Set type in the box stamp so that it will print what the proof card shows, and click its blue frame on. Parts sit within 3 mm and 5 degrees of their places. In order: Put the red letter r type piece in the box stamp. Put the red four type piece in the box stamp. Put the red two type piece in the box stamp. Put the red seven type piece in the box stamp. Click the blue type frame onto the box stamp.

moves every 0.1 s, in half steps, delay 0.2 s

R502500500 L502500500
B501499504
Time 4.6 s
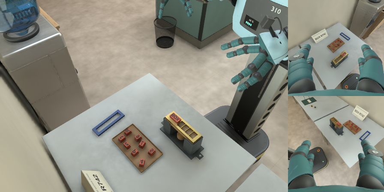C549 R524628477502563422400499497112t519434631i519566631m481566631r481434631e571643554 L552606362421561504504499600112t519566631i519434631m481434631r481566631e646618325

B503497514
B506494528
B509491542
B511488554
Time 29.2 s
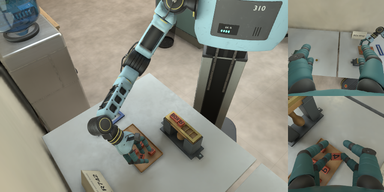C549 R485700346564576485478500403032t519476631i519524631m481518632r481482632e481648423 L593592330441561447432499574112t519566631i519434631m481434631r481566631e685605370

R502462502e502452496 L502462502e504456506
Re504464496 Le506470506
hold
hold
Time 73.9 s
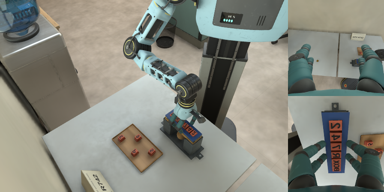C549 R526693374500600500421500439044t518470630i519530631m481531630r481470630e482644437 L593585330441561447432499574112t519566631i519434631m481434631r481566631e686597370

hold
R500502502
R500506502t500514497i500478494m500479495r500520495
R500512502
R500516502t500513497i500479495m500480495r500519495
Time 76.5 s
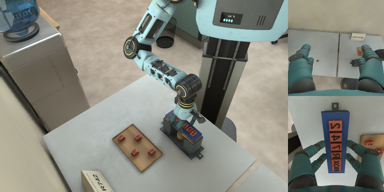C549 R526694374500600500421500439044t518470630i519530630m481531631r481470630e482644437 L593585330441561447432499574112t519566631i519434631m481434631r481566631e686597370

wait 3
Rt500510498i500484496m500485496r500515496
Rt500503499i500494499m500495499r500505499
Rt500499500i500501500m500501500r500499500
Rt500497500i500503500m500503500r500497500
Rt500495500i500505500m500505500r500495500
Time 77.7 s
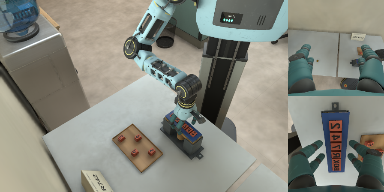C549 R526694374500600500421500439073t519455631i519544631m481544631r481456631e482644437 L593585330441561447432499574112t519566631i519434631m481434631r481566631e686597370

Rm500501500
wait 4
R500498502
R500484502
R500466500498500500500
R498448500492502496500
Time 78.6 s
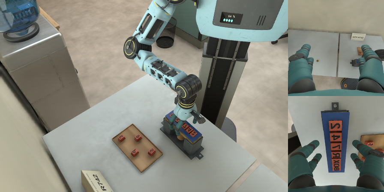C549 R526693375500600500421500439075t519454631i519545631m481546631r481455631e482644437 L593585330441561447432499574112t519566631i519434631m481434631r481566631e686597370

R498438496486502490500
R498428486471504477500
R499422474457504469500
R499424462451504465500
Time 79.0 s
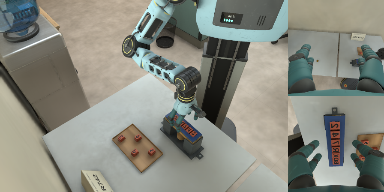C549 R526684373505600492420499440075t519454631i519545631m481546631r481455631e479643439 L593585330441561447432499574112t519566631i519434631m481434631r481566631e686597371

R499434456451504465500
R499448456461504471500e479480540
R501462462470502479500e487486524
R503476476482502488500
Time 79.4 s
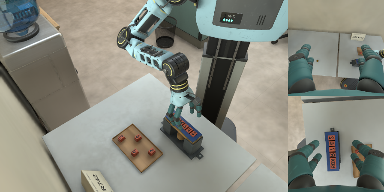C549 R526672366524591466418500442075t519454631i519545631m481546631r481455631e474639448 L593585330441561447432499574112t519566631i519434631m481434631r481566631e686597371

hold
R500496498
R500498500498500500500
hold
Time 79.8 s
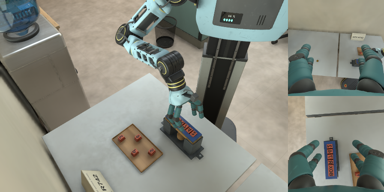C549 R527669362529587459418500443075t519454631i519545631m481546631r481455631e474638449 L593585330441561447432499574112t519566631i519434631m481434631r481566631e686597371

R500500502
hold
hold
hold
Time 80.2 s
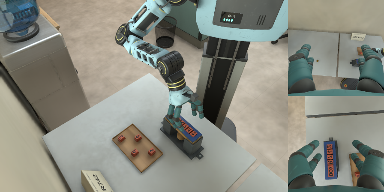C549 R527669362528586459418500443075t519454631i519545631m481546631r481455631e474638450 L593585330441561447432499574112t519566631i519434631m481434631r481566631e686597371

hold
hold
hold
hold
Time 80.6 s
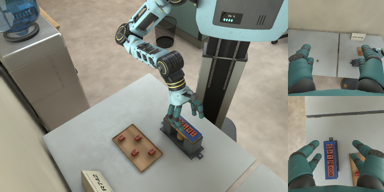C549 R527669362528586459418500443075t519454631i519545631m481546631r481455631e474638450 L593585330441561447432499574112t519566631i519434631m481434631r481566631e686597371

done
